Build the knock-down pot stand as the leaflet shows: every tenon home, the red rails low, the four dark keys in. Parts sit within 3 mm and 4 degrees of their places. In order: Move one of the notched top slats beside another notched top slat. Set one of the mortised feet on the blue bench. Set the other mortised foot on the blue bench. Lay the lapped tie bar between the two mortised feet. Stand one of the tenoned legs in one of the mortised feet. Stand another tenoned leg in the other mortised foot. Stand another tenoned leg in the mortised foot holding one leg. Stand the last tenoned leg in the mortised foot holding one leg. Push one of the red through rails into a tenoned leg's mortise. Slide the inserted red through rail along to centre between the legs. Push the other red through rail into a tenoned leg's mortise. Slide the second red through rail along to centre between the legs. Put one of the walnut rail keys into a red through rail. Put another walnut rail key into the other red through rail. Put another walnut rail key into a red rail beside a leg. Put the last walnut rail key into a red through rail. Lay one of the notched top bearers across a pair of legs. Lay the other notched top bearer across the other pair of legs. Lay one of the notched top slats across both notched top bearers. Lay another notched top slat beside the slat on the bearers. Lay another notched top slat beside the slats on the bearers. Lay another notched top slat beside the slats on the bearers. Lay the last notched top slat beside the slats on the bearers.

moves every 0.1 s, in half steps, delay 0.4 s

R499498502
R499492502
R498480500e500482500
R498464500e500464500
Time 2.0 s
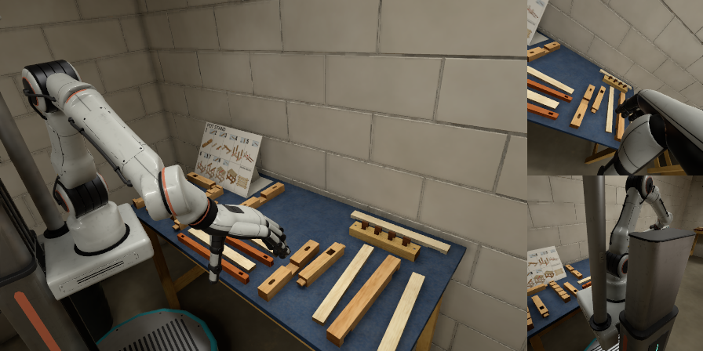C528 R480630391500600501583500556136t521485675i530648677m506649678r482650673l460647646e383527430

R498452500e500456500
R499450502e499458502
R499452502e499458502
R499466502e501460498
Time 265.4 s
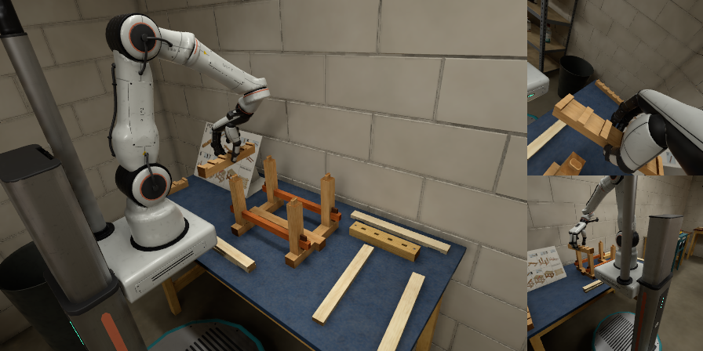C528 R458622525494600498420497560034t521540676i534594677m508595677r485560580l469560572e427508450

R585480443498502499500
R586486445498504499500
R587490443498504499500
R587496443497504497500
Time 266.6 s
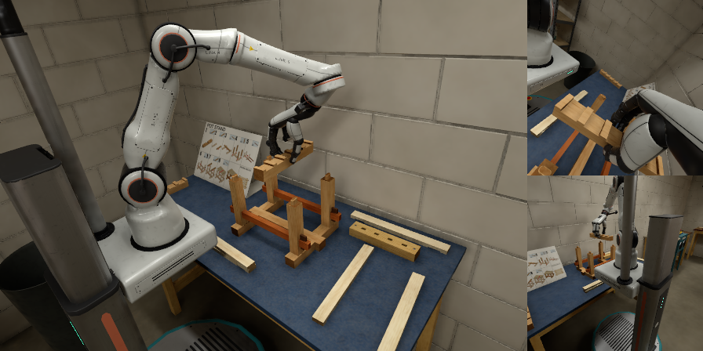C528 R513612489496600499424497565034t521540676i534594677m508595677r485560580l469560572e449514447

R527532477499502496500
R514536489
R503534497499500496500
R498520499
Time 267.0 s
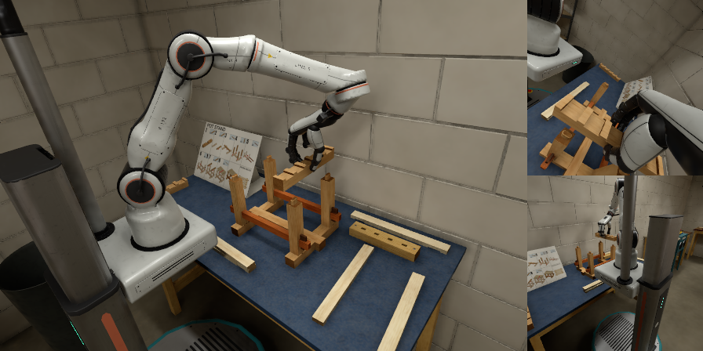C528 R527616480498600501426498568034t521540676i534594677m508595677r485560580l469560572e459519445

hold
hold
R498496500
hold
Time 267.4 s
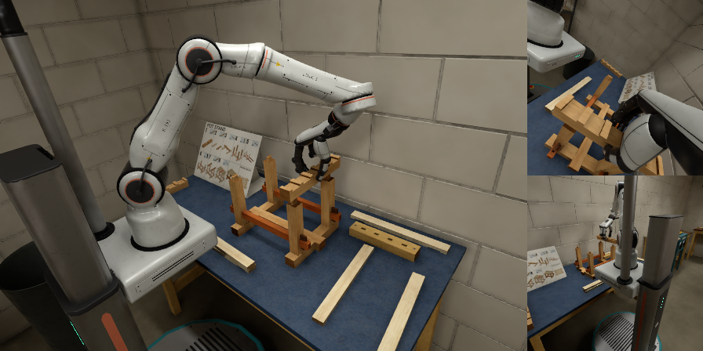C528 R531624477499600500427499568034t521540676i534594677m508595677r485560580l469560572e464522444

hold
R496496501
hold
R496496501
hold
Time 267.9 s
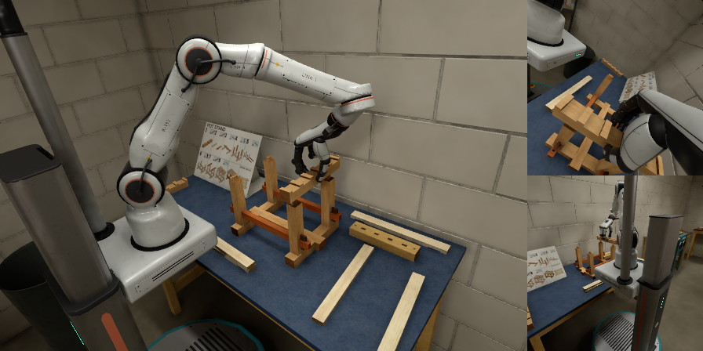C528 R530624477499600500427500568034t521540676i534594677m508595677r485560580l469560572e464522444

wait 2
R497506503502500500500
R497512505
R497510503
hold
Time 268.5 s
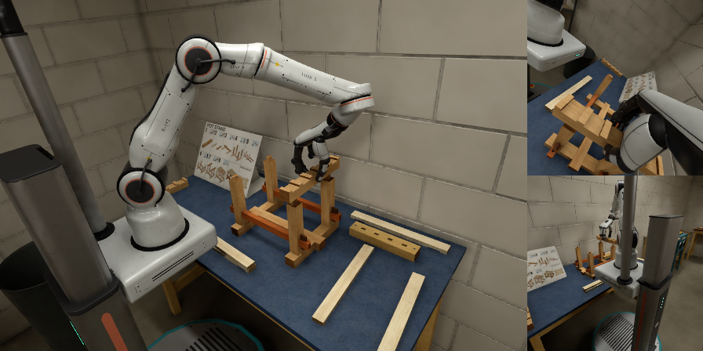C528 R530624478499600500427500568034t521540676i534594677m508595677r485560580l469560572e463522444

hold
R498496499
hold
hold
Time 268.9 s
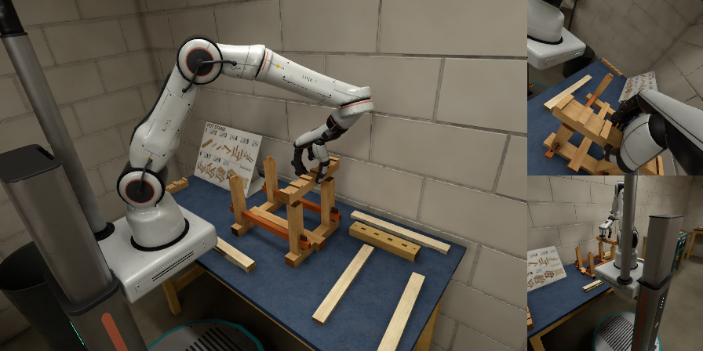C528 R530626479499600501427499568034t521540676i534594677m508595677r485560580l469560572e464522444

R498498499
R498502499
R498506499500502500500
R498508499
R498506499
R498504499t502533489m500485495r500501499
hold
